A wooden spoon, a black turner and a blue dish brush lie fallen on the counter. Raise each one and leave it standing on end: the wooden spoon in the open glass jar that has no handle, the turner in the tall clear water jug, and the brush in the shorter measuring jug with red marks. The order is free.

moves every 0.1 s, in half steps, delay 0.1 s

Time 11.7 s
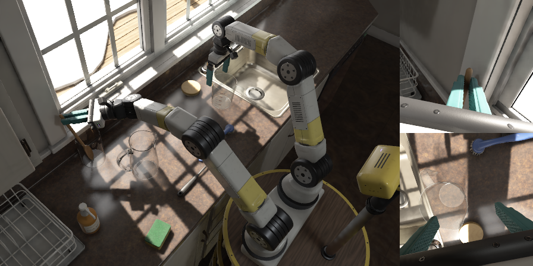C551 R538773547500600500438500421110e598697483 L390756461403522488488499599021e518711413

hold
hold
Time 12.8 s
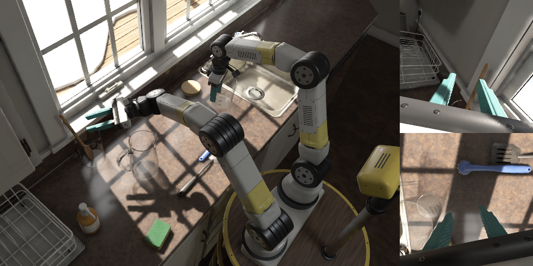C551 R535778520500600500463500407051e605689471 L417752453407528476471486595043e531699407

R495516429500464500500 L589492434523470492500
R496518436500464500500 L588494428521472493500
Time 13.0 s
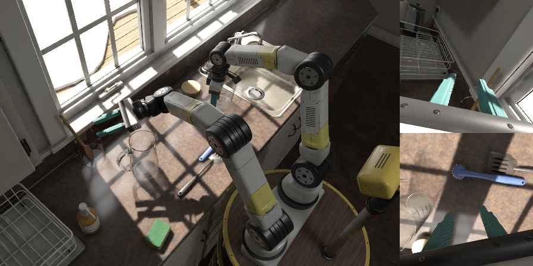C551 R535781512500600500476500403051e607687468 L426751446411532469461478589043e535695403

R497520437500464500500 L585492423521474493500
R497522442498466501500 L583494424521474493500
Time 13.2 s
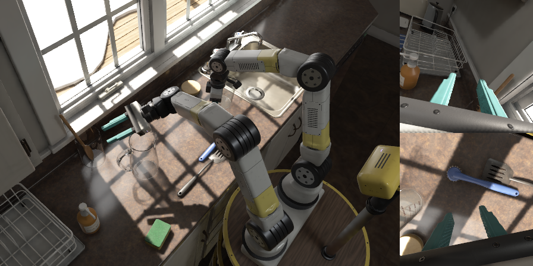C551 R534783505500600501490501401051e608686466 L436750438415537463452472583043e540691398

R497520445498466501500 L580494421519476494500
R497520449500464500500 L579494419517478493500
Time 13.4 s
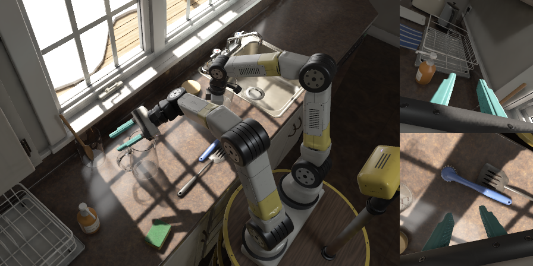C551 R534785499500600500503500400051e609686465 L445750430419542459444467576043e545687392

R496522452500464500500 L578494418513482495500
R498524455500466500500 L573496421510486497500
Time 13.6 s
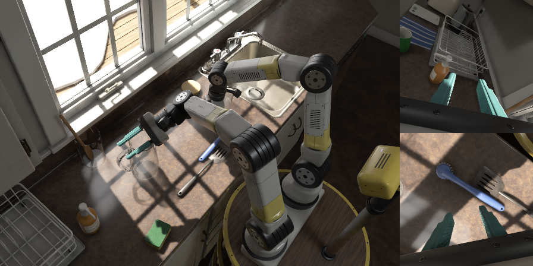C551 R533788493500600500518500402051e609685464 L454749421423546456438464570043e550684385

R499526462500466500500 L557496434505492497500
R498526464500464500500 L542496452503496496500
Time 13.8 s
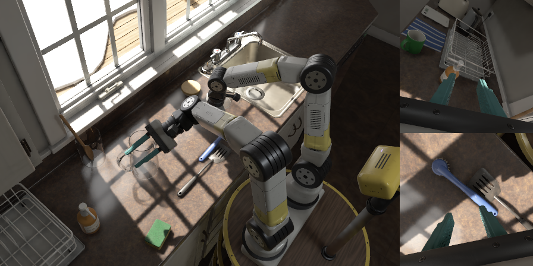C551 R533791489500600500530500405051e609685463 L461749413425548454435462566043e556682378

R498526467500464500500 L522498474
R501526472500466500500
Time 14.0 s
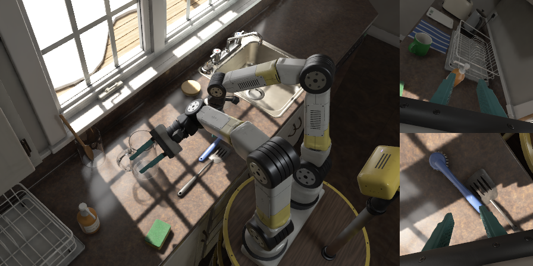C551 R533794485500600500544500410051e608685463 L465748408426549454434462565043e560681373

R501528477498466501500
R502530478498464501500
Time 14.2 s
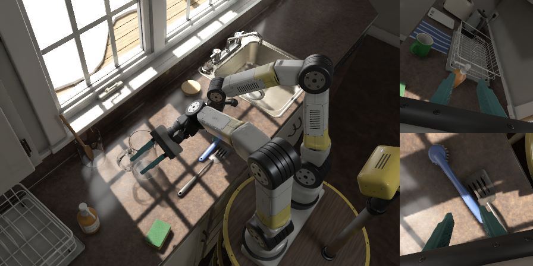C551 R532797482500600500555500417051e607685463 L465748408426549454434463565043e560680372

R501530481500464500500 L503498498
R500532484500468500500
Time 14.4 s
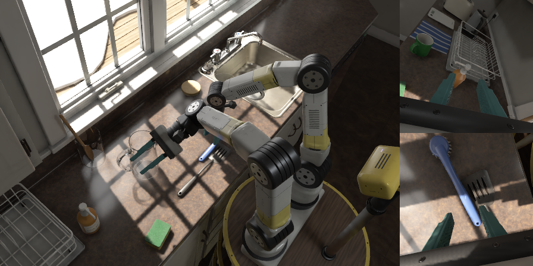C551 R532801480500600500567500426051e606686464 L465748408426549454434463565043e560680372

R501534490500474500500
R502532495500482500500
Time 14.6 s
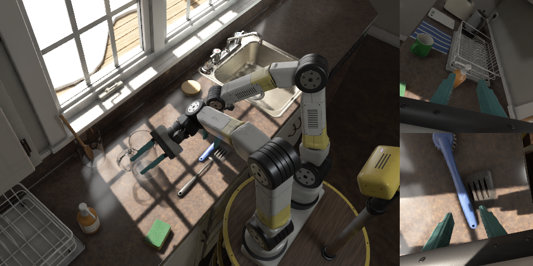C551 R532805478500600500575500434051e604687465 L465748408426549454434463565043e560680372

R501518497501492502500
hold
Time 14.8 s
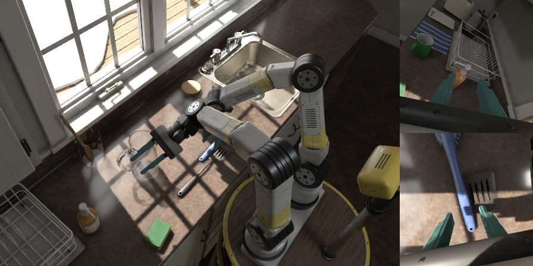C551 R532808478500600500579500438051e603688467 L465748408426549454434463565043e560680372

hold
R502500499
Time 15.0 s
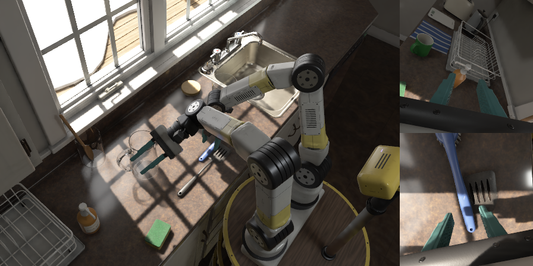C551 R532808478500600500579500439051e603688467 L465748408426549454434463565043e560680372

R502504499
R502520499
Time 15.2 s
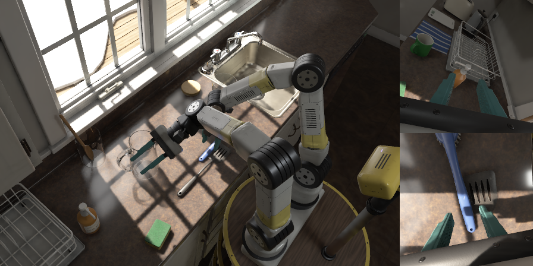C551 R532808478500600500579500438051e603688467 L465748408426549454434463565043e560680372

R502536499
R502544499
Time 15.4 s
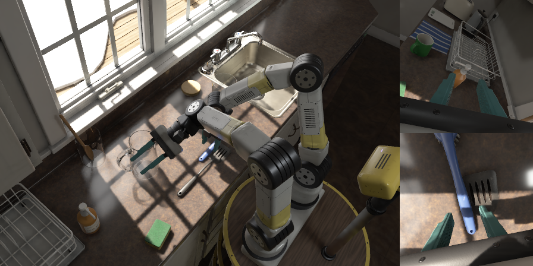C551 R532812478500600500579500438051e601688467 L465748408426549454434463565043e560680372

R502544499500500500500
R502534499
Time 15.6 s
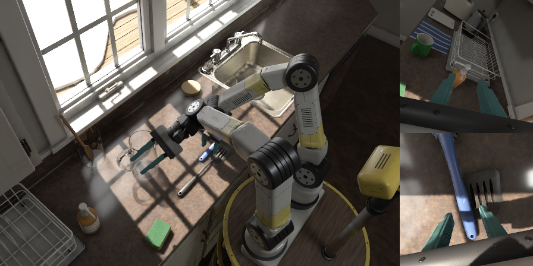C551 R532817478500600500579500438051e599690469 L465748408426549454434463565043e560680372

R502520499
R502508499
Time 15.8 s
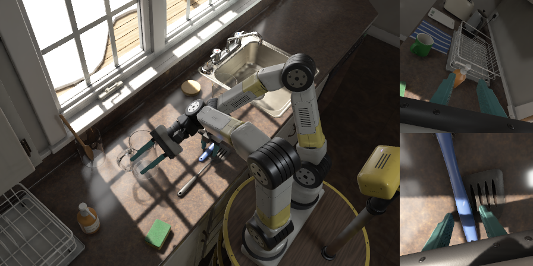C551 R532820478500600500579500438051e596691470 L465748408426549454434463565043e560680372

hold
hold
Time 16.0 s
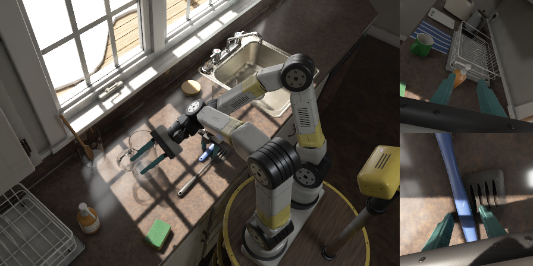C551 R532821478500600500579500438051e595692471 L465748408426549454434463565043e560680372

R502500499500500500460
R502500499500500500460
R502500499500500500460
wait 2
